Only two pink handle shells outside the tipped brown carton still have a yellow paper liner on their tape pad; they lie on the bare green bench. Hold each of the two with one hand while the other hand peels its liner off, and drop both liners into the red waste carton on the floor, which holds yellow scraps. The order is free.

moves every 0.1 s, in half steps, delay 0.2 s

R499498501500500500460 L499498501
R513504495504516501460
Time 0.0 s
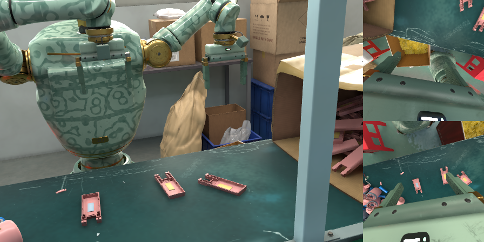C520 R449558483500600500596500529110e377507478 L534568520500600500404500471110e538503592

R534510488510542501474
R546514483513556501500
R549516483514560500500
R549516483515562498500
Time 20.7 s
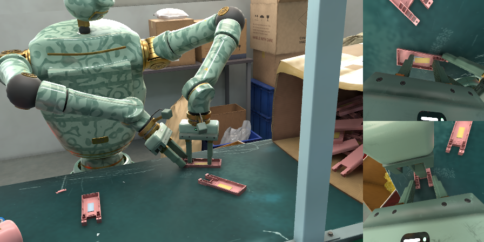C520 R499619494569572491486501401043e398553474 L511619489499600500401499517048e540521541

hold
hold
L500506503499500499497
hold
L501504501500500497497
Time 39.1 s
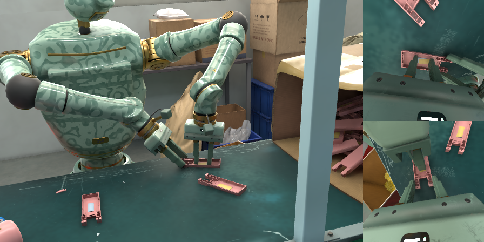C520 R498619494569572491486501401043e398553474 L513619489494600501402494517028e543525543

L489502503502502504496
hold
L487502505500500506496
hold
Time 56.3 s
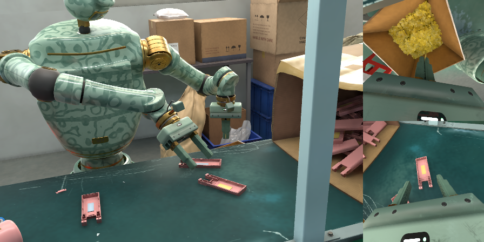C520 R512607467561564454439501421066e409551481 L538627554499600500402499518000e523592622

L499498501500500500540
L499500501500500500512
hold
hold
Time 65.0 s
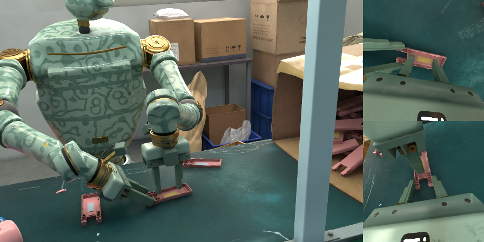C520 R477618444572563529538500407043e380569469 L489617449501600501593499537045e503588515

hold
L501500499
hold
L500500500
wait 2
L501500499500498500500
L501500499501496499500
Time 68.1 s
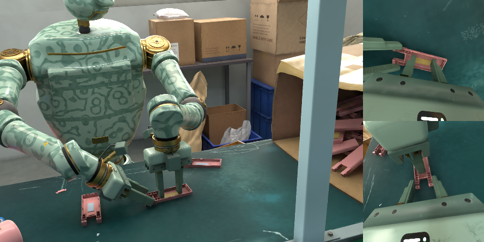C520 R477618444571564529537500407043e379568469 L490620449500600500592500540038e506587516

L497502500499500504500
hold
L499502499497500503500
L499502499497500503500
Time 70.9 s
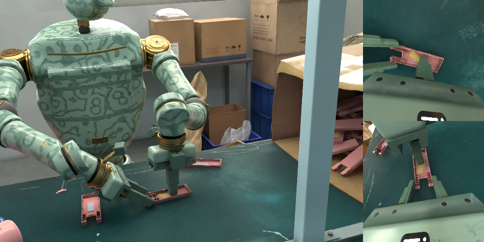C520 R476618444571564529537500407043e379568469 L491620449496600498591504540000e508587518

L503496503
L501490501
L500484500501500499500e510484495
L501480501503500497500e515474492
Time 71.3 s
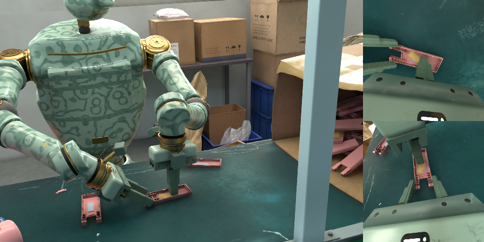C520 R476618444571564529537500407043e379568469 L492620450496600498591504540000e509587518

L501474501503502494500e514470491
L500472503e515468492
L499472501e518468495
L499478501e514476497
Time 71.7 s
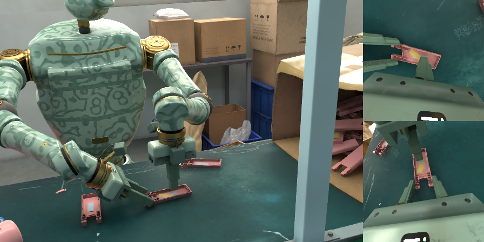C520 R476618444571564529537500407043e379568469 L492616450498600500592502540000e511582516

L501488501
L500494500
hold
hold
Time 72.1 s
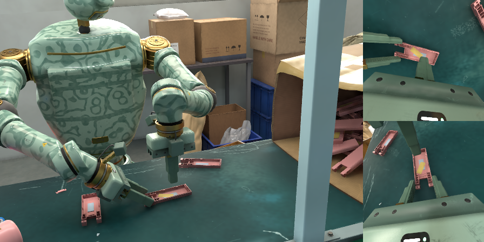C520 R476618444572564529537500407043e379568469 L492611450500600500592500540000e514577516

hold
hold
hold
L499498501
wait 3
L494508500500500500540
L490518499500500500540
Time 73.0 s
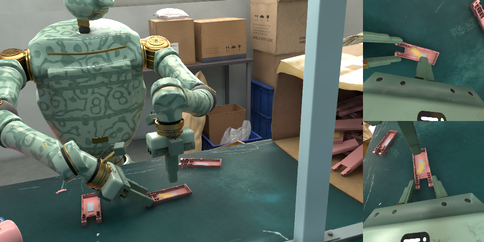C520 R476618444572564529537500407043e379568469 L492611450499600500592501540000e514577516

L491524497500500500540
L494524497500500500515
L493518499
L494510500
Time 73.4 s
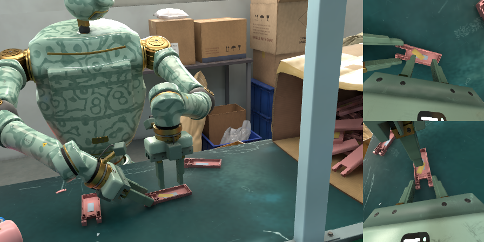C520 R476618444572564529537500407043e379568469 L491613449499600500592501540040e513579516

hold
L500500500
hold
hold
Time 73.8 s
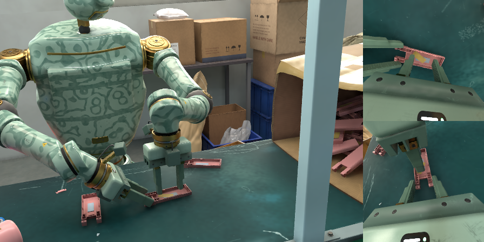C520 R476618444572564529537500407043e379568469 L490617449499600500592500540046e511581516

L499502499500502497514
L497504497501504496500
L497502497
hold
L499500501
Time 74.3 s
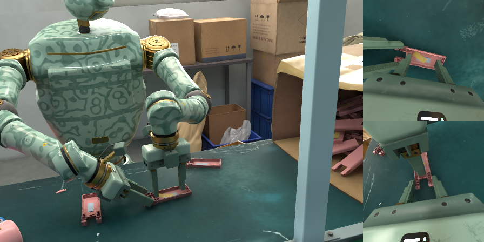C520 R476618444572564529537500407043e379568469 L489618448501600501593499538060e510581515

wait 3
L501500501
hold
L500502503
L500506503
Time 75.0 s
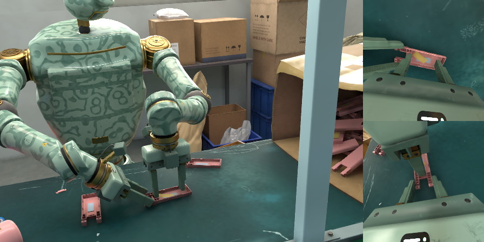C520 R476618444572564529537500407043e379568469 L489618448501600501593499538060e510581515

L500508500
L500508500
L499506501
L499504501
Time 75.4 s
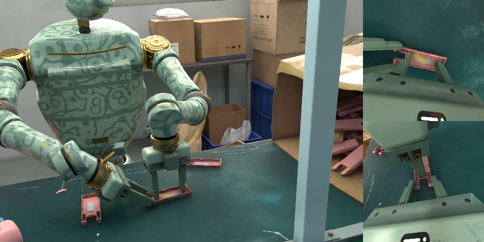C520 R476618444572564529537500407043e379568469 L489620448501600501593499538060e510582515

hold
hold
hold
L499502501501500499497
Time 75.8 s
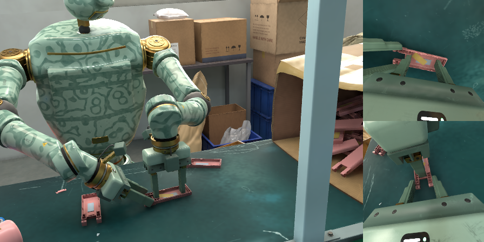C520 R476618444571564529537500407043e379568469 L489620448501600501592499538060e510582516

hold
hold
L501502501499500499497
hold
L501502501501500499497
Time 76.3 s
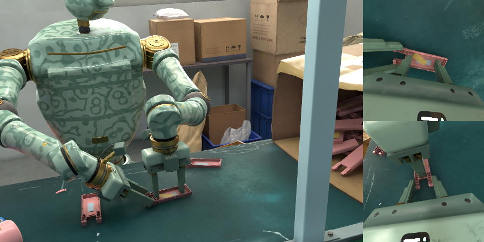C520 R476618444571564529537500407043e379568469 L489620448501600501593498538054e509582515

hold
L501502501500500500497
hold
L504502501501500499497
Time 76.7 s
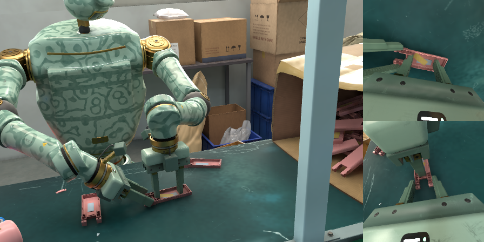C520 R476618444571564529537500407043e379568469 L489620448501600501593498538049e509582515

hold
L503502503500500497497
hold
hold
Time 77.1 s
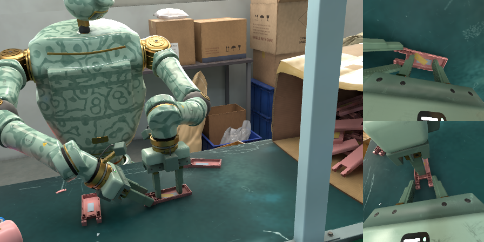C520 R476618444571564529537500407043e379568469 L489620448501600501593499538043e509582515

hold
hold
L500498500500500500500
hold
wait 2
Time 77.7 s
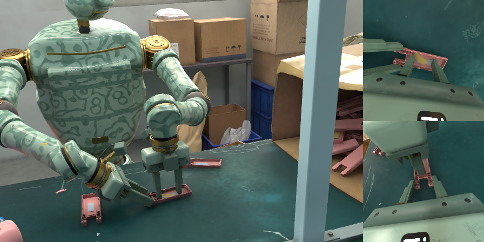C520 R476618444571564529537500407043e379568469 L489620448502600500593498538043e510582515

L500500503500500500504
L501504501
L501506501501500499500
L501506501
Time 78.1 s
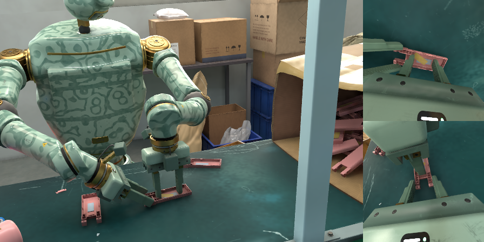C520 R476618444571564529537500407043e379568469 L489620448502600500593498538047e510582516

hold
L501508501
hold
hold
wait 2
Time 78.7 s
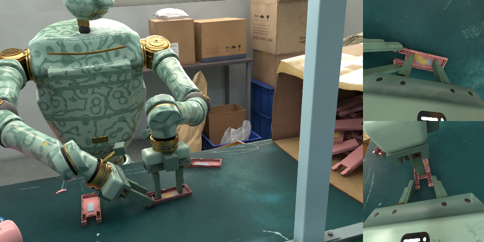C520 R476618444571564529537500407043e379568469 L489620448501600500593499538047e510582515

L500504500500500500507
L500500500
L497498500
L493496499
L493496499
hold
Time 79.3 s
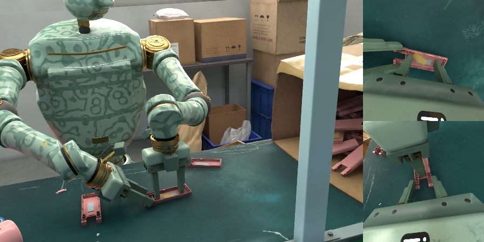C520 R476618444571564529537500407043e379568469 L489620448501600500593499538054e510582515

L499502501
L500504500
L500504500
L499504501
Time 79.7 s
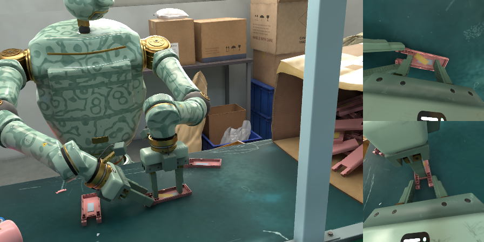C520 R476618444571564529537500407043e379568469 L488620448501600501593498538054e509582515

hold
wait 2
L499502501500500500497
hold
L499504501500500500497
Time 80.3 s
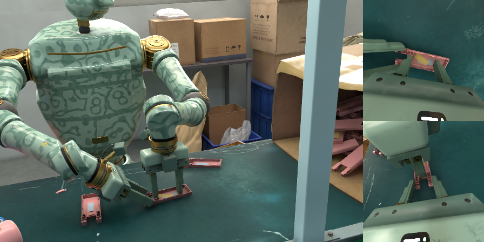C520 R476618444571564529537500407043e379568469 L488620448501600500593499538054e509582515

hold
L499504501500500500497
hold
L497504500500500500497
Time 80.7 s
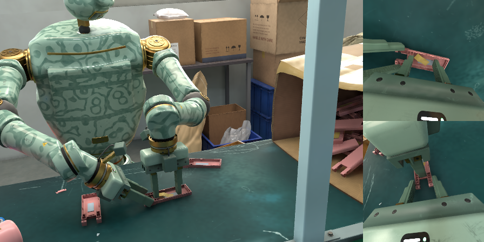C520 R476618444571564529537500407043e379568469 L488620448501600500593499538050e509582515

hold
hold
R501500501
hold
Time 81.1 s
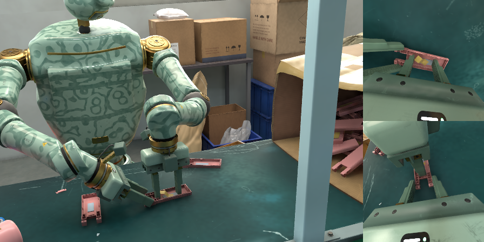C520 R476618444571564529537500407043e379568469 L488620448501600500592499538046e509582515

hold
hold
L497502500500502503500
L497502500499502504500
L497502500499500504500
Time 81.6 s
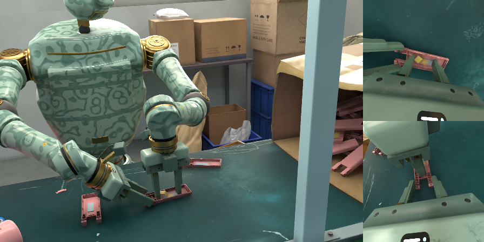C520 R476618444571564529537500407043e379568469 L488620448502600500592498538046e509582515

L494502500499500504500
L494502500499500504500
hold
hold
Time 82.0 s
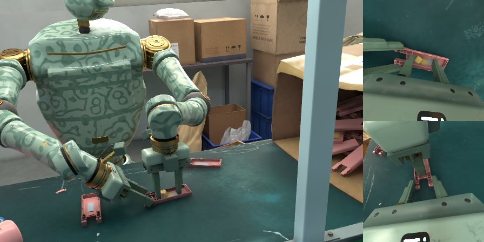C520 R476618444571564529537500407043e379568469 L489620448500600500592500538045e510582516

L496502502499500504497
hold
R501500501 L494502500497500506497
L497500500497500506500
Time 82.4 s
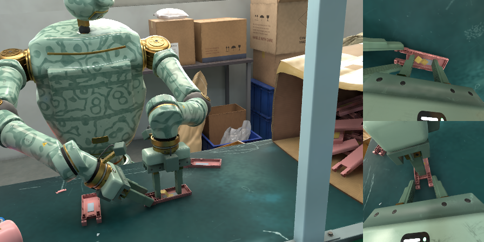C520 R476618444571564529537500407043e379568469 L489620448499600500592501538043e510582516

L497500500497502506497
L499500501497502506500
L499500501497500506497
L503502503
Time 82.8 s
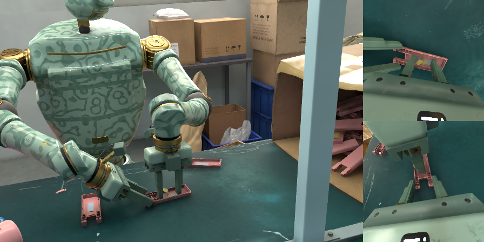C520 R476618444571564529537500407043e379568469 L489620448497600498593503538039e511583517

L503502503499500504497
L506502503
L506502503500500503497
L506502503500500503500
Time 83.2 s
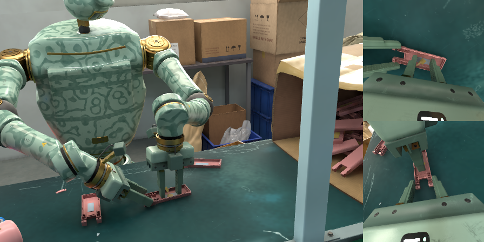C520 R476618444571564529537500407043e379568469 L490620448494600497592506538033e512584518

L503502503499500501497
hold
L500502500500500500497
hold
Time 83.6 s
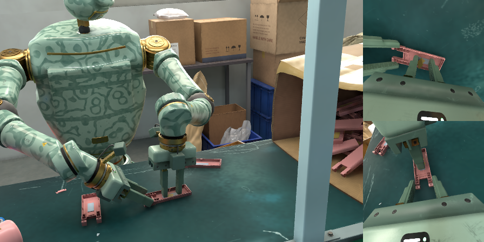C520 R476618444571564529537500407043e379568469 L491620449493600497592508538027e513584518

L497500500499500501497
hold
L497500500500500503497
hold
